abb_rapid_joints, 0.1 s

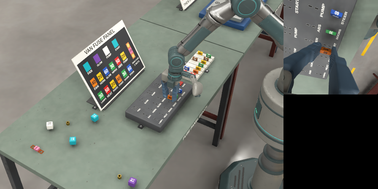R joints -13 43 101 0 36 -60, 578 122 85, 0 0 -100, -95 30 0, 27. Torso joints 240. Base. Camera 385 1493 1346, 18 -72 -67, -97 -25 0
MoveAbsJ [-12.6,43.0,101.0,-0.3,35.9,-59.7], vmax, fine, tool0;
g_MoveTo 27.5;
Set_torso [239.7];
Set_base [0.0,0.0,0.0];

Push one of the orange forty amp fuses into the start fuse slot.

MoveAbsJ [-12.5,43.4,101.2,0.0,35.1,-60.0], vmax, fine, tool0;
g_MoveTo 0.0;
